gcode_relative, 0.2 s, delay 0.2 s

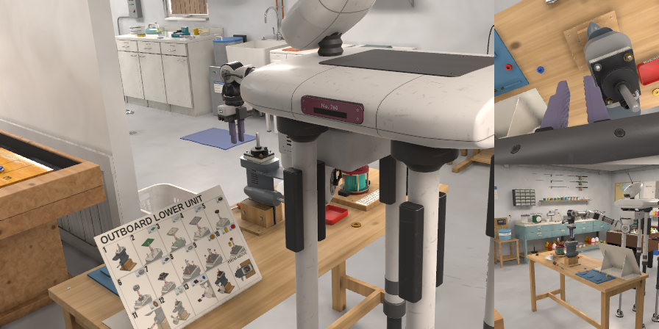R 787 -229 322, 1 0 -100, -8 -100 0, 19. Base. Camera -610 892 858, 73 -60 -33, -65 -75 -7

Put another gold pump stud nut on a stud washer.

G91 G1 X-1.6 Y42.4 Z-36.6 A0.1 B0.4 C8.6 S19.3
